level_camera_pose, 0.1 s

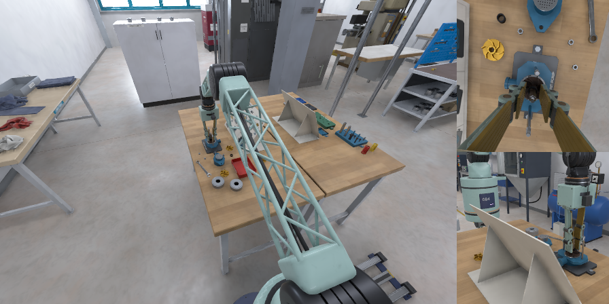R -128 774 1038, 0 100 0, -94 0 -33, 32. Camera 858, 0 66 75, 100 0 0
R468694509500600500406500467032

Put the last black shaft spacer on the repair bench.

R468694509500600500406500467014
